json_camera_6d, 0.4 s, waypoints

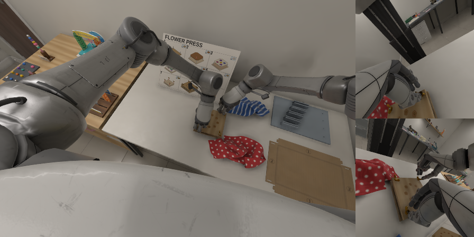R 257 -41 775, 0 46 89, -92 34 -18, 11, tips 16 37 134, 26 63 135, 9 66 136, -11 44 66. L 102 30 736, -1 46 89, 19 -87 45, 13, tips 16 -37 134, 25 -65 135, 6 -66 135, -11 -44 66. Base. Camera 736, 0 -47 -88
{"right": {"position": [0.257, -0.041, 0.775], "rotation": [0.388, 0.817, -0.427, -0.922, 0.341, -0.184], "gripper": 0.011, "thumb": [0.016, 0.037, 0.134], "index": [0.026, 0.063, 0.135], "middle": [0.009, 0.066, 0.136], "ring": [-0.011, 0.044, 0.066]}, "left": {"position": [0.102, 0.030, 0.736], "rotation": [-0.981, -0.175, 0.081, 0.192, -0.870, 0.455], "gripper": 0.013, "thumb": [0.016, -0.037, 0.134], "index": [0.025, -0.065, 0.135], "middle": [0.006, -0.066, 0.135], "ring": [-0.011, -0.044, 0.066]}, "base": [0.000, 0.000, 0.000]}

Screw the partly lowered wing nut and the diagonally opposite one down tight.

{"right": {"position": [0.255, -0.041, 0.775], "rotation": [0.981, 0.166, -0.095, -0.191, 0.866, -0.462], "gripper": 0.020, "thumb": [0.015, 0.032, 0.134], "index": [0.026, 0.068, 0.135], "middle": [0.008, 0.069, 0.135], "ring": [-0.011, 0.043, 0.071]}, "left": {"position": [0.100, 0.030, 0.736], "rotation": [-0.705, 0.628, -0.329, -0.709, -0.622, 0.331], "gripper": 0.019, "thumb": [0.016, -0.033, 0.135], "index": [0.025, -0.068, 0.136], "middle": [0.006, -0.068, 0.135], "ring": [-0.011, -0.044, 0.070]}, "base": [0.000, 0.000, 0.000]}
